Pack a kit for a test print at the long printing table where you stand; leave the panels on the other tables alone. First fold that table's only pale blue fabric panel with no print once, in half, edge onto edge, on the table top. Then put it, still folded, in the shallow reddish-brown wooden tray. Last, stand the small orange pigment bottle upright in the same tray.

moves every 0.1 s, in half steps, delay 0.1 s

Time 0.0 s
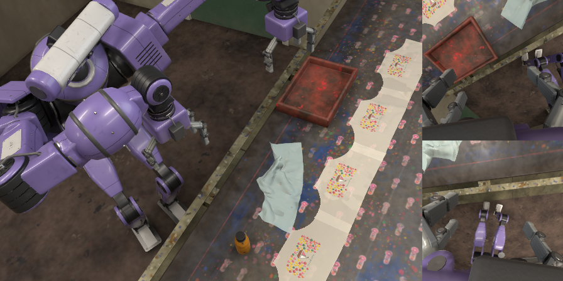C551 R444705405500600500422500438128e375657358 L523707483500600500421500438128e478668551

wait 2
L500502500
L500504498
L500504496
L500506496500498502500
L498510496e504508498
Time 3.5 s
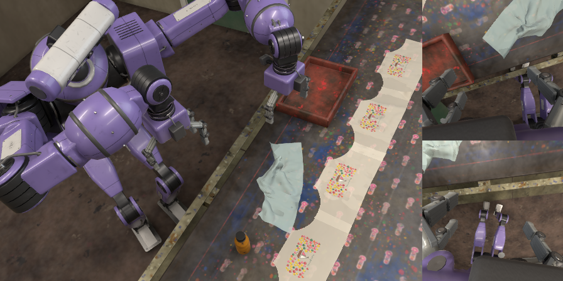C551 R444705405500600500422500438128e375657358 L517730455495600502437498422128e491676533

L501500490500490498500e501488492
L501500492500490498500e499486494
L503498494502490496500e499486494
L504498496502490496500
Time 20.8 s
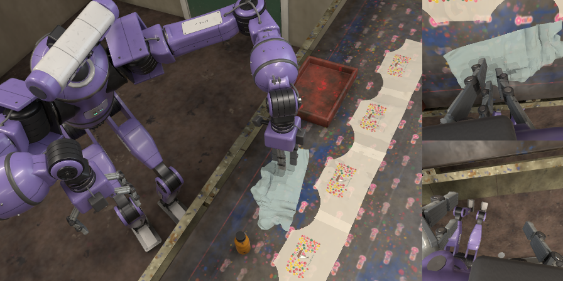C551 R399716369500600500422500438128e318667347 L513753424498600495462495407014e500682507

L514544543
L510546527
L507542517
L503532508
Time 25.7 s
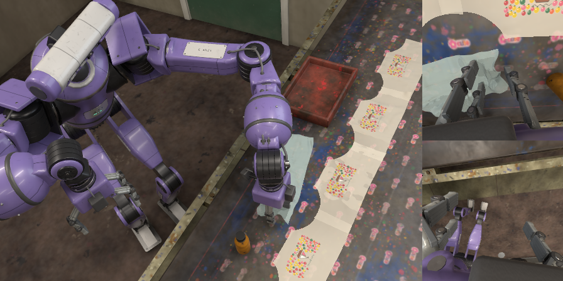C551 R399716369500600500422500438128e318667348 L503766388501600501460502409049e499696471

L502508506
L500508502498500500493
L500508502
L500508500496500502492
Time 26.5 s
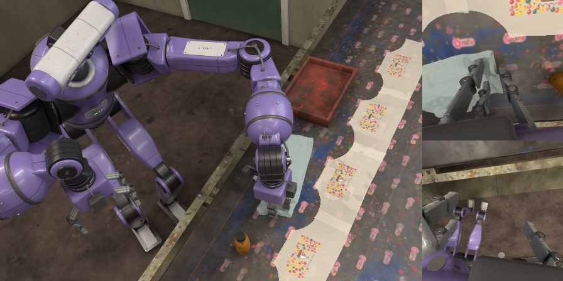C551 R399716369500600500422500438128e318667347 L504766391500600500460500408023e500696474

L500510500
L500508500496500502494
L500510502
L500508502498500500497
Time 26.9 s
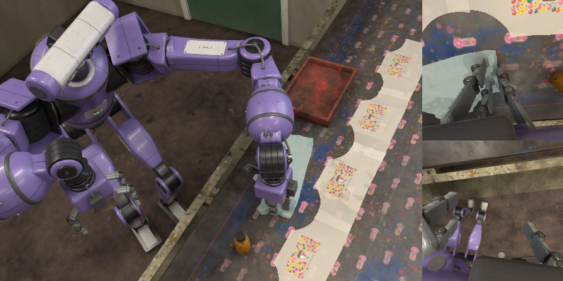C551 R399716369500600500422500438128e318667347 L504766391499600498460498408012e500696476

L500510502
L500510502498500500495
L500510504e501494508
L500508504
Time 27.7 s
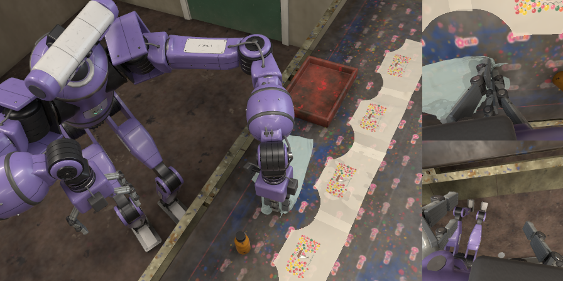C551 R399716369500600500422500438128e318666348 L504766392499600498460497408000e501695477

L502496506489500507500
L503484510475500512500
L505480510467500515500
L503484510465500517500
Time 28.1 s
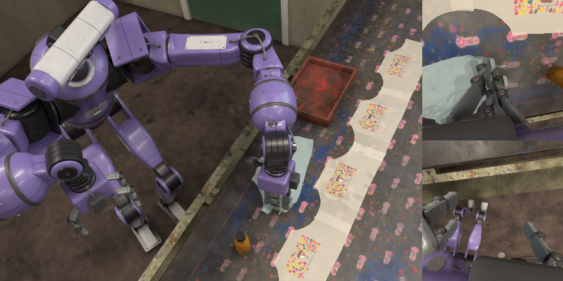C551 R399716369500600500422500438128e318666348 L505764393493599485460484410000e501695484

L505490510465500517500
L505492508465500515500
R500500500 L505492508463500515500
L503492510463500517500
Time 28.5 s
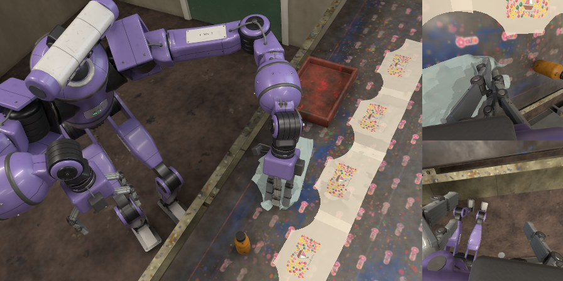C551 R399716369500600500422500438128e318666348 L505762395482590460464457418000e502694500

L503492510465500517500
L505492508465500517500
L505492508465500515500
L505492510465500515500e491510539
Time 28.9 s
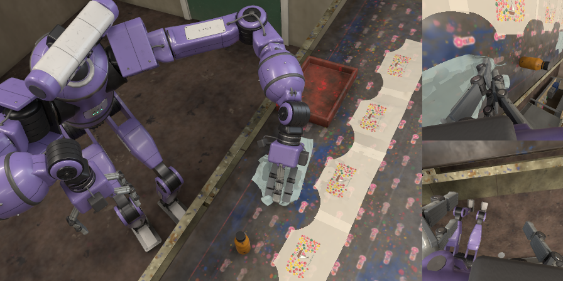C551 R399716369500600500422500438128e318666348 L506760397472573438471432433000e500695513

L505492510465500517500
L505492508465500517500
L505492508467500515500e487554533
L503494508471500512500e484566529
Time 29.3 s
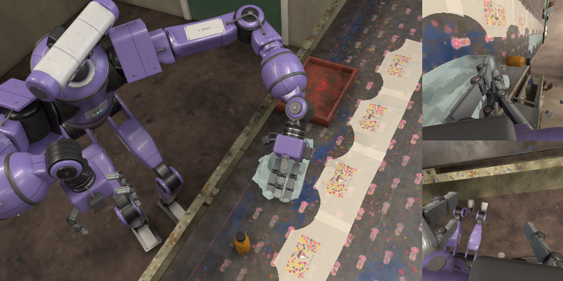C551 R399716369500600500422500438128e318667348 L507758399465551422480414453000e498699521

L502498506483500507500
L500498502492500503500
hold
hold
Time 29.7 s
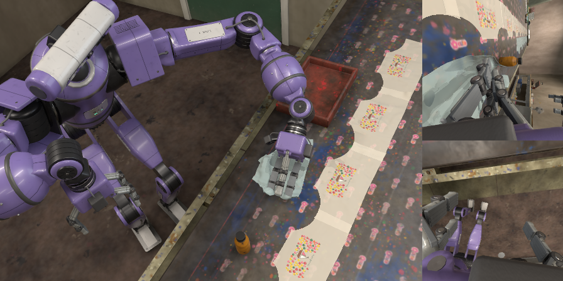C551 R399716369500600500422500438128e318667348 L508758400463541416484409463000e495708525

hold
hold
L503494508498500502500
L505484518494500502500e492506521
L511474531490498505500e487516531
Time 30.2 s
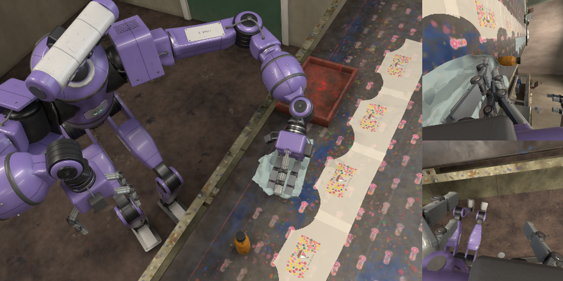C551 R399716369500600500422500438128e318667348 L508756401463539416485408464000e495708525

L512468541489498507500e481522540
L516466549488498505500e476526546
L516472553490500503500e474532544
L519478557492500503500e473534540
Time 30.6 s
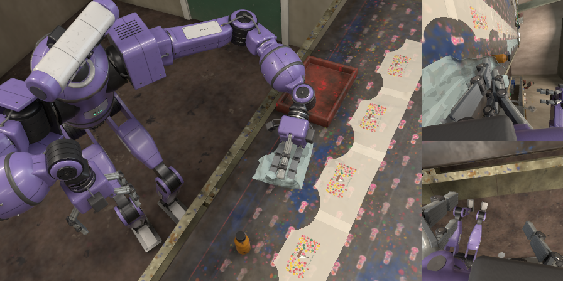C551 R399716369500600500422500438128e318667348 L511749411463531412488405471000e491712534

L521484560494500502500e473534536
L521490562e473534532
L521496562e474536526
L523504560502500500500e476538520
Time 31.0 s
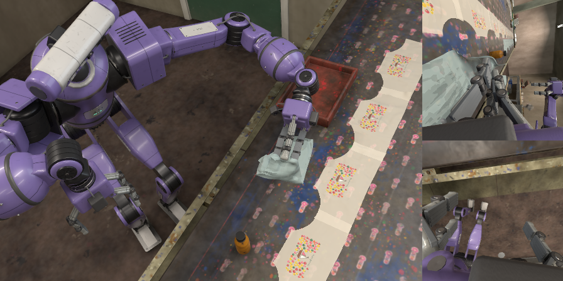C551 R399716369500600500422500438128e318667348 L516746424463528411489404474000e485719542

L521514558506500499500e479532516
L519520555510500497500e485514515
L518526549512500495500e491496515
L516530543512502495500e497484512
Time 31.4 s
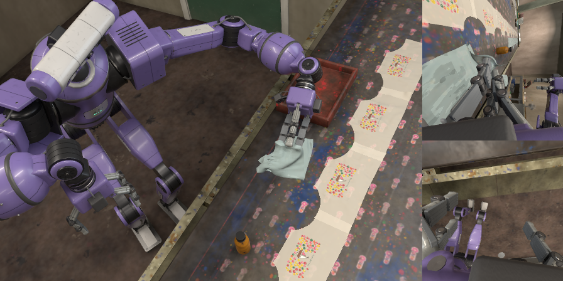C551 R399716369500600500422500438128e318667347 L520749437464533413488406469000e480724547

L513534541514502495500
L513534539514500495500
L513532537514500495500
L510528529512500495500
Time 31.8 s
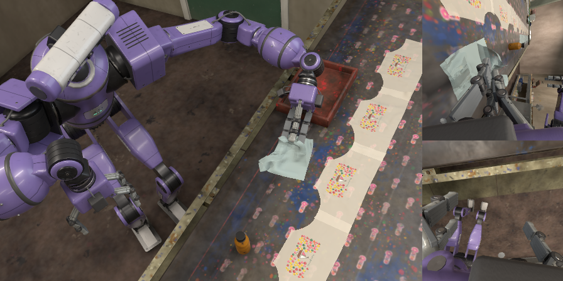C551 R399716369500600500422500438128e318667348 L523756446465543417484410460000e479721550

L508520521510500497500
L503510512
L500504504
hold
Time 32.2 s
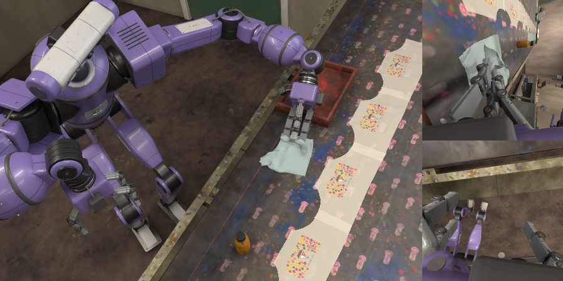C551 R399716369500600500422500438128e318667348 L525760450466548419482412455000e479719551

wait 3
L500496496500500498524
L498494494500500498530
L498492498
L500490502
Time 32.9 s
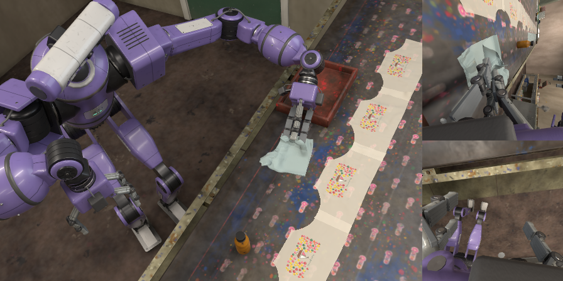C551 R399716369500600500422500438128e318667347 L524759450466549419481413455000e479719551

L502490506
L505492510
L507490513502500500500
L508486519506500498500
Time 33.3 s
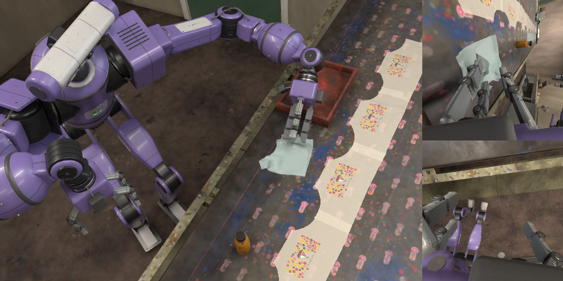C551 R399716369500600500422500438128e318667347 L525757451466549419481413455030e479718552

L510480525508500497500
L512478529510500497500
L512470529516500495500
L512462523519500492500
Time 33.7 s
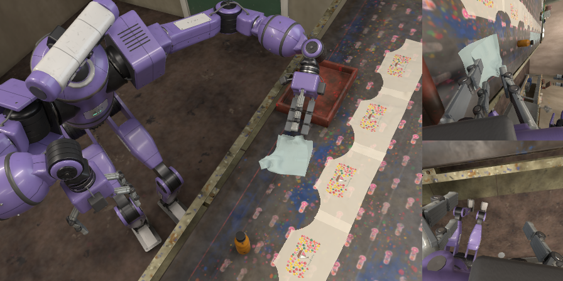C551 R399716369500600500422500438128e318667347 L527753456467554422480416450030e479713554

L505456514523502490500e508430501
L500454504525502488500
L500462500523500490500
L500472500516500495500
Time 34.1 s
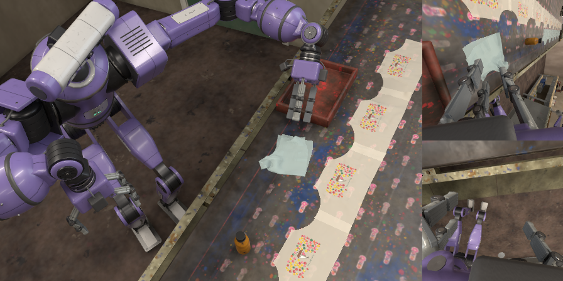C551 R399716369500600500422500438128e318667347 L529744460472568433474427437030e481699554

L500486500508500497500
hold
hold
L497510492508500497500
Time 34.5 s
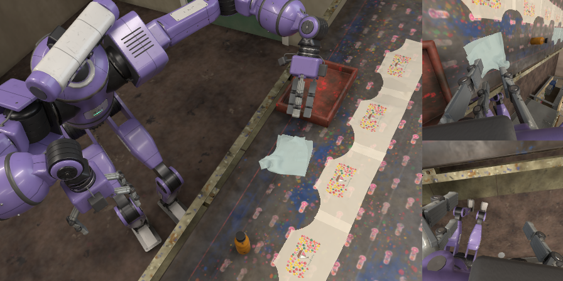C551 R399716369500600500422500438128e318667347 L529740460474574438472433431030e481694554

L493520487518498495500
L490526481527494492500
L486532477533492489500
L486536475535492487500
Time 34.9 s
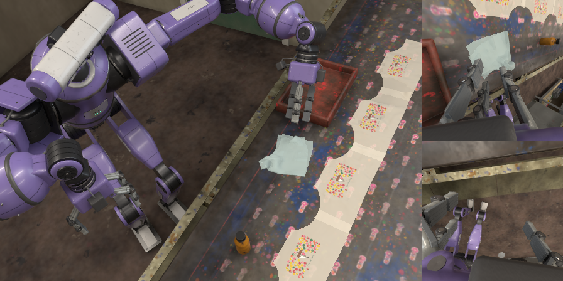C551 R399716369500600500422500438128e318667347 L527744457478582447471443423030e483689551

L486536477535492487500
L486534477535492487500
L486534477535492489500
L488534475535492489500
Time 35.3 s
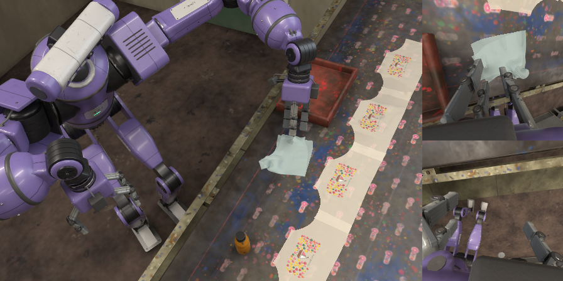C551 R399716369500600500422500438128e318667347 L524752452489595471472469409030e487678540

L486536477535494489500
L488536481527496490500
L493536489517496493500
L496530496508498497500
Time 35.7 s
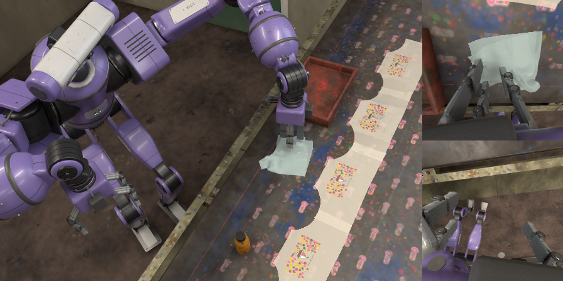C551 R399716369500600500422500438128e318667347 L521760447498600495475495403030e491665520

L500522498502500500500
L504512498500504500500
L508504497500510500500
L512500497500512500500
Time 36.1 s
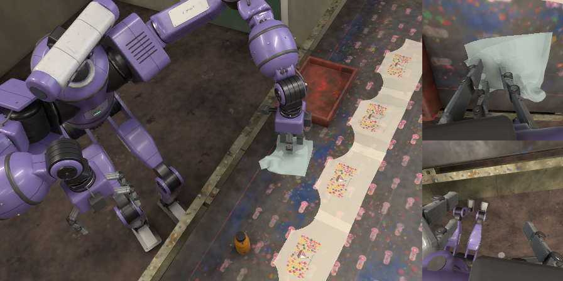C551 R399716369500600500422500438128e318667347 L521765446499600499475499403030e491663514

L512500495500512500500
L510500495498512500500
L510500497498512500500
hold
